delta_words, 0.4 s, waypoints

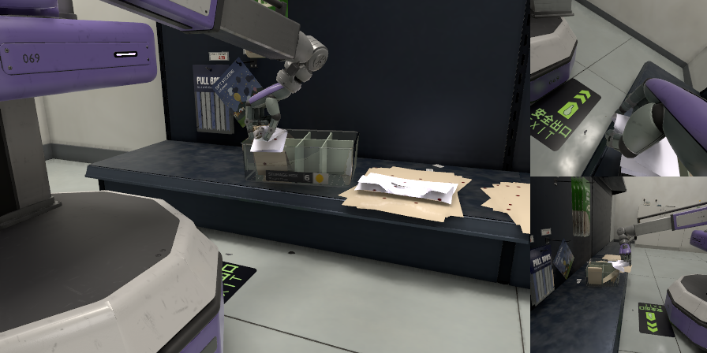R -19 217 1058, -8 97 -22, -94 0 34, 8, tips 15 29 122, 16 68 122, 6 35 84, -8 31 77, -18 32 69. Camera 534, -1 29 96, 100 2 0

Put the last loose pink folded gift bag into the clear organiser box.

R right 8 down 11 away 26 tipnear 3 tipleft 1 close 1t500501500i500500500m500500500r500500500l500499500
